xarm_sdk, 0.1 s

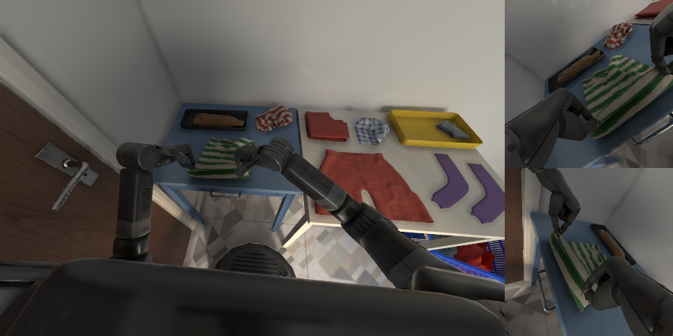R 417 79 840, -3 16 -99, 74 67 8, 0, tips 11 43 122, 18 50 123, 6 45 63, -10 43 56, -22 41 51. L 418 269 840, 1 -14 -99, -100 8 -2, 0, tips 15 -38 125, 17 -51 126, 6 -45 63, -10 -43 56, -22 -42 51. Base. Head 5 55. Camera 81 8 1373, 54 5 -84, 9 -100 0
right.set_servo_cartesian([417.1, 79.4, 840.4, 175.2, -7.9, 132.6])
right.set_gripper_position(0)
right.move_thumb(10.6, 42.7, 122.0)
right.move_index(18.4, 50.2, 123.3)
right.move_middle(6.3, 44.9, 62.9)
right.move_ring(-10.0, 43.2, 56.2)
right.move_little(-21.8, 41.5, 51.0)
left.set_servo_cartesian([417.9, 269.4, 840.3, -179.0, -8.0, -94.7])
left.set_gripper_position(0)
left.move_thumb(14.9, -37.9, 125.0)
left.move_index(16.6, -51.2, 125.6)
left.move_middle(6.4, -44.8, 62.8)
left.move_ring(-10.2, -43.0, 55.9)
left.move_little(-22.1, -42.1, 50.6)
base.move(0.0, 0.0, 0.0)
head.move(5.0, 54.9)

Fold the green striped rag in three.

right.set_servo_cartesian([430.0, 79.3, 837.1, 177.6, -9.9, 131.1])
right.move_thumb(16.4, 53.1, 118.0)
right.move_index(18.6, 41.2, 119.4)
right.move_middle(6.3, 44.9, 63.0)
right.move_ring(-10.1, 43.3, 56.1)
right.move_little(-21.8, 41.9, 50.6)
left.set_servo_cartesian([430.9, 269.8, 836.5, -181.6, -8.0, -94.3])
left.move_thumb(20.2, -76.8, 104.2)
left.move_index(25.0, -15.1, 102.9)
left.move_middle(6.4, -44.8, 62.7)
left.move_ring(-10.3, -43.1, 55.6)
left.move_little(-21.4, -41.3, 51.3)
